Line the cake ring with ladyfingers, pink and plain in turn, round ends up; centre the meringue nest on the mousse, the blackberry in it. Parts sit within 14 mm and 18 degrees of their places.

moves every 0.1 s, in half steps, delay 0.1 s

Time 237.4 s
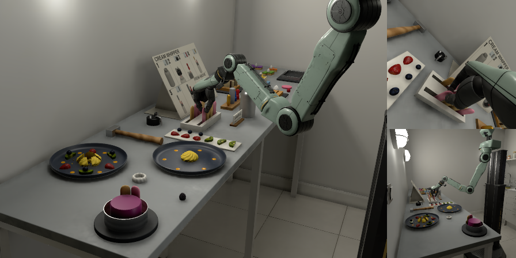C521 R518646685504598522414492550000t519544649i522569650m508553584r487548575e592626599

R498442501
R499422498t501507498m500500496r500501497
R494414487
R489420470500502500500
R478442441500504500500m500501498r500501498
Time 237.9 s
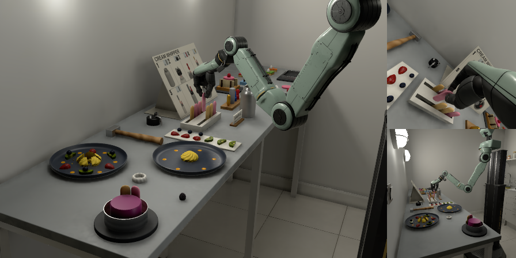C521 R516627682503597522414491551000t519544649i522569650m508553579r487549571e587623604

R471468414500504500500
R465484400499506498500
R463494396499506498500
R463496396500504500500
R465498397500504500500
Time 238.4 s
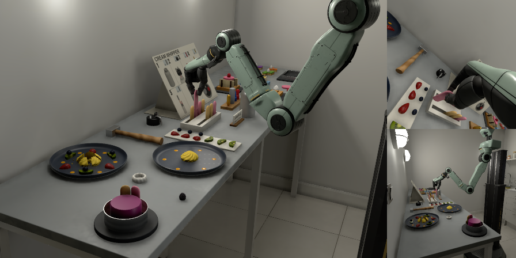C521 R507622656504597523417491555000t519544649i522569650m508554578r487550570e583626592

R464498398499506498500
R463500396497506499500
R463498396498504501500
R463498396500504500500
R463498396499504498500
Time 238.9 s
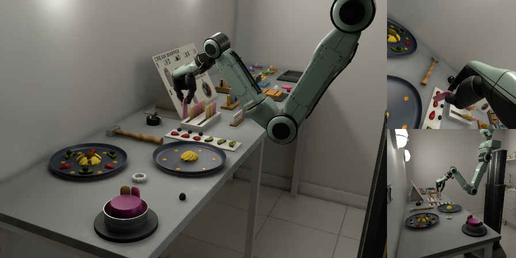C521 R496621624506597522420491559000t519544649i522569650m508554578r487550570e579626580

R463500396497504499500
R463500396498506501500
R465500397500506500500
R464500395499504498500
R463500396499504498500
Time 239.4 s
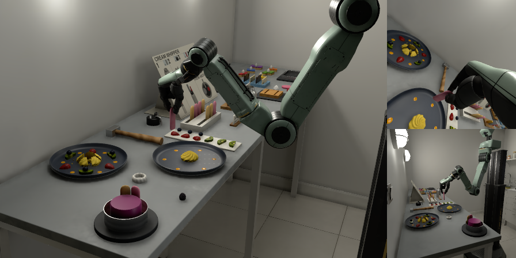C521 R485621595507597522423492563000t519544649i522569650m508554578r487550570e572624568

R464500398498504501500
R464500398498504501500
R463500396500506500500
R463502396500506500500
R463502396498504501500
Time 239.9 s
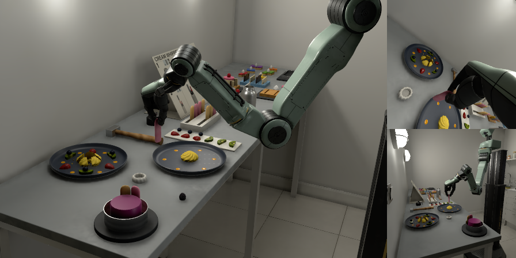C521 R476621569508597522427491567000t519544649i522569650m508554578r487550570e564619555

R465502397497504499500
R465502397498504501500
R464502398498504501500
R464502398498506501500
R463502396
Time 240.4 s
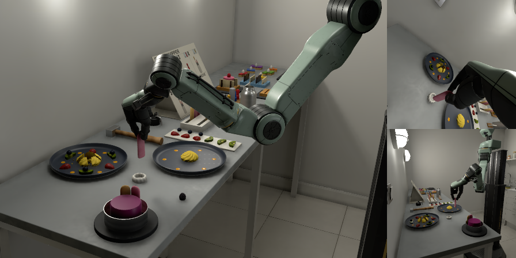C521 R465622541509597521430491571000t519544649i522569650m508554578r487550570e554608540

R463502396500504500500
R465502400498504501500
R467502408498504501500
R470502415498504501500
R477502435
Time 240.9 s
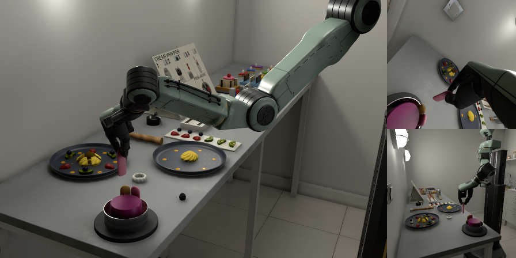C521 R455623512511597521433491574000t520544649i522569650m508554578r487550570e545591525

R485502455498502501500
R491500477
hold
R500500500
hold
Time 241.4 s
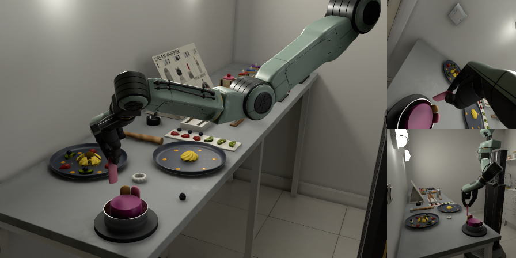C521 R453623507510597520434491575000t519544649i522569650m508554578r487550570e542585521

hold
hold
hold
R502516499499504503500
R503532498499508503500
R502542499501506502500
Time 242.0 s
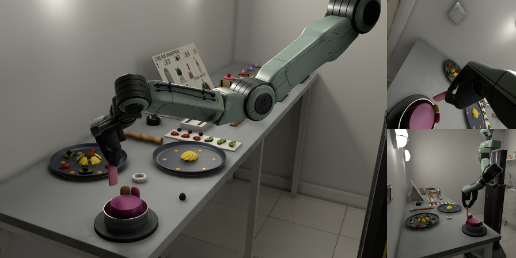C521 R454627507510598520436491577000t519544649i522569650m508554578r487550570e543585521

R499540498
R503534498
R505526497498500501500
R503524498
R502526499
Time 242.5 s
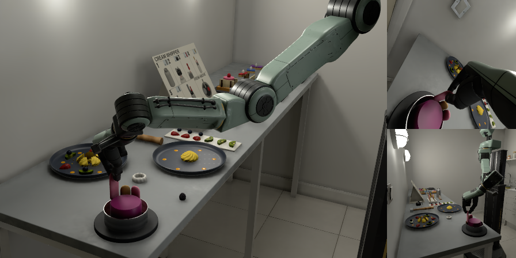C521 R454636507509598520437490577000t520544649i522569650m508554578r487550570e544586521

R498534501
R497540502
R499536503
R501526502
R500514500
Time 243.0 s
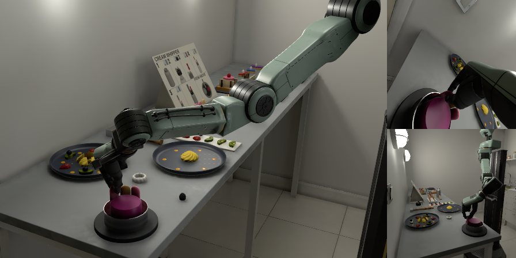C521 R454645507510598520437490577000t520544649i522569650m508554578r487550570e544586521

R500504500
hold
hold
R500502500t502505499i501495499
Rt500502500i500498500
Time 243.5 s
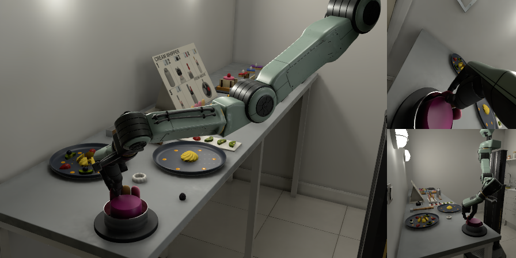C521 R454646507509598520437491577000t520544649i522569650m508554578r487550570e544586521

R500502500t500499500i500501500
hold
Rt500499499i500501499
Rt500499500i500501500
Rt500497500i500503500
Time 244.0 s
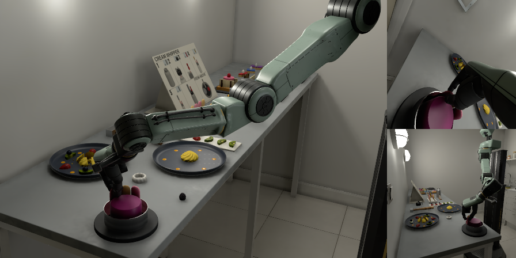C521 R454646507509598520437491577001t520542649i522571650m508554578r487550570e544586521

Rt500493500i499506500m500500502r500499503
Rt500491500i498509500r500499506
Rm500497506r500499507
Rt500495500i499504500m500499504r500499506
Rt500496500
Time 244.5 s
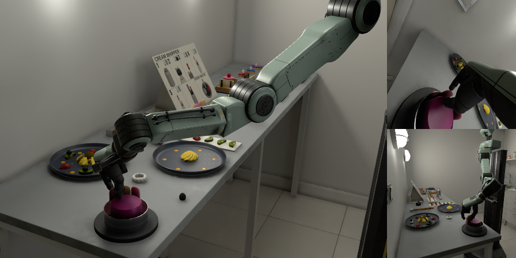C521 R454646507509598520437491577014t519533648i520580650m508552583r487548578e544586521

Rm500500503r500500502
Rm500500503
Rr500500501
Rm500500503
hold
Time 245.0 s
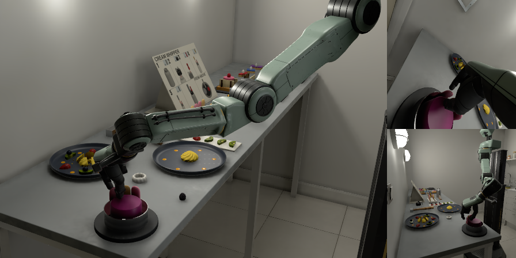C521 R454646507509598520437491577015t519532648i520580650m508552586r487548579e544586521

Rm499500503
R500498500t501499501
R500486500
R501472502t500501500
R504454514
